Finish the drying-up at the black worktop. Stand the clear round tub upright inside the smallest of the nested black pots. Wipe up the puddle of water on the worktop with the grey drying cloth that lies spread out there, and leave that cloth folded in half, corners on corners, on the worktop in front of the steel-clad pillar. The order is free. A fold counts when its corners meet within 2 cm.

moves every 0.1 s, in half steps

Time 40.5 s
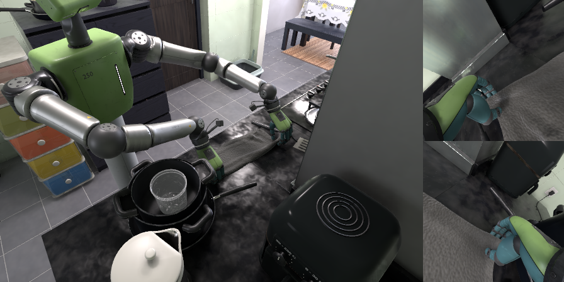C544 R500698402500600500556500417026t515526624i521568625m504567625r487567622l472568609e428616368 L569698449500600500444500583026t515474624i521432625m504433625r487433621l473432609e498641530

R500490500t500494500i500506500m500507500r500507500l500508500 L500492500t500504500i500496500m500495500r500495500l500494500
R500478500t500488500i500512500m500512500r500511500l501511500 L500480500
R500460500r500511500l501510500 L498462499l500497500
R499444502l500507500 L496450499
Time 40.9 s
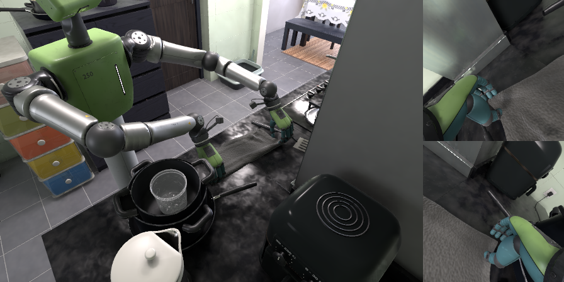C544 R500693402500600500556500417045t515517624i521578626m504577625r487577622l473579609e427614367 L569693449500600500444500583034t515477624i521429625m504429625r487428621l473426609e498639530

R498434506e499458494 L489448502500506500500
R496430512e498454499 L481456506500514500500
R491430520 L467470509500520500500
R487432525 L456480511500526500500
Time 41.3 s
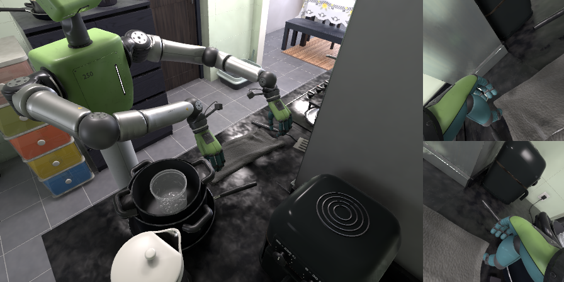C544 R499678404501600500556500417050t515515624i521579626m504579625r487580622l472582609e427604366 L565684450501600500452500588034t515477624i521428625m504428625r487428621l473426609e498636535

R488432528 L451488515500530500500
R490434529 L450492516502532501500
R490440529e502462511 L452492513501530503500
R490444525e501462513 L456492511499526502500
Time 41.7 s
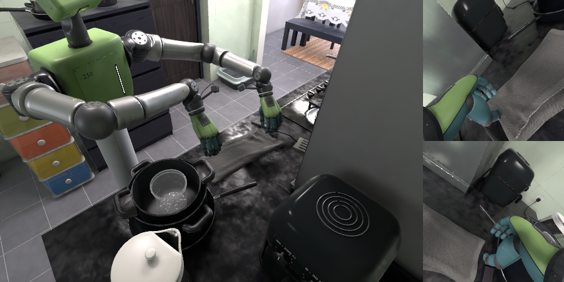C544 R496663411501600500556500417050t515515624i521579626m504579625r487580622l472582609e427597368 L554682453500600500473500596034t515477624i521428625m504428625r487428621l473426609e496634541

R492460519 L467494509500520500500
R495476511 L479496505500514500500
R498488503
hold
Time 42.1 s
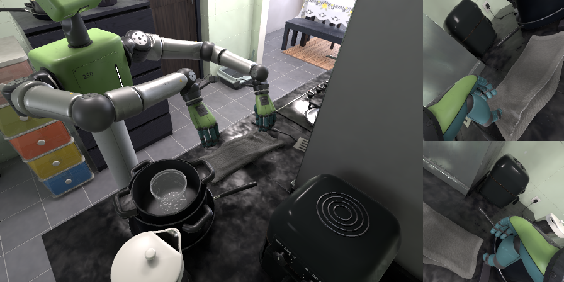C544 R495657413500600500556500417050t515515624i521579626m504579625r487580622l472582609e427593369 L549681455501600500484500599034t515478624i521428625m504428625r487428621l473426609e495634544

L500500500
hold
L501502503t500501500
L504510512500506500500
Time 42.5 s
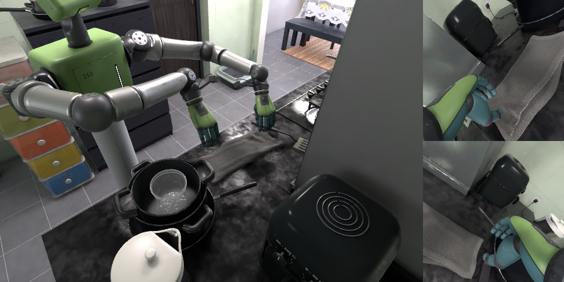C544 R495657413500600500556500417050t515515624i521579626m504579625r487580622l472582609e427593369 L549681455500600500484500599034t515478624i521428625m504428625r487428621l473426609e494634544

L509518526500512500500
L517532546500522500500
L521544558500528500500
L518554551502526501500
